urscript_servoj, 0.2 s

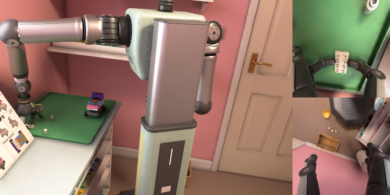R joints -13 3 -14 128 -1 -114 -74, 348 -157 92, 0 0 -100, 0 100 0, 126, tips 0 -75 145, 23 74 147, 0 74 147, -23 74 147. L joints 73 89 -120 93 -39 -1 68, 306 589 6, 5 -3 -100, -91 42 -6, 26, tips 0 23 128, 23 -99 132, 0 -20 130, -23 -100 132. Torso joints 755. Base. Camera -959 452 716, 85 -34 -39, -33 -94 9
servoj([-0.2349, 0.0489, -0.2505, 2.2371, -0.0255, -1.9979, -1.2926]) # right
rq_move(0) # right
set_thumb([0.000, -0.075, 0.145]) # right
set_index([0.023, 0.074, 0.147]) # right
set_middle([0.000, 0.074, 0.147]) # right
set_ring([-0.023, 0.074, 0.147]) # right
servoj([1.2731, 1.5529, -2.1014, 1.6176, -0.6869, -0.0189, 1.1884]) # left
rq_move(203) # left
set_thumb([0.000, 0.023, 0.128]) # left
set_index([0.023, -0.099, 0.132]) # left
set_middle([0.000, -0.020, 0.130]) # left
set_ring([-0.023, -0.100, 0.132]) # left
set_torso([0.755])
set_base([0.000, 0.000, 0.0000])

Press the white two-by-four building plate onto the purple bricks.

servoj([-0.2357, 0.0490, -0.2500, 2.2380, -0.0254, -1.9978, -1.2932]) # right
servoj([1.2886, 1.5751, -2.0798, 1.6467, -0.7246, -0.0321, 1.1882]) # left
rq_move(234) # left
set_thumb([0.000, 0.021, 0.127]) # left
set_middle([0.000, -0.016, 0.128]) # left
set_base([0.000, 0.000, -0.0004])
